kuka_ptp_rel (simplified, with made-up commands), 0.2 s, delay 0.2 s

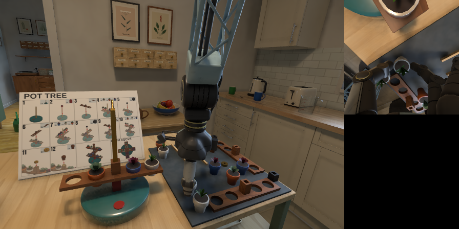R joints -35 44 -33 121 49 28 15, 597 65 52, 3 -3 -100, 65 -76 4, 42, tips 0 -33 176, 30 125 157, 0 32 178, -30 125 157. Torso joints 616. Camera 285 389 399, 75 -59 -29, -60 -80 5

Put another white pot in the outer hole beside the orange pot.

PTP_REL {A1 -0.25, A2 -0.31, A3 -0.38, A4 0.04, A5 -0.36, A6 0.33, A7 0.28}
GRIP(24.7)
SET_thumb({thumb_x 0.0, thumb_y 7.0, thumb_z -1.7})
SET_index({index_x 0.0, index_y -6.9, index_z 5.4})
SET_middle({middle_x 0.0, middle_y -9.4, middle_z -2.7})
SET_ring({ring_x 0.0, ring_y -5.2, ring_z 3.6})
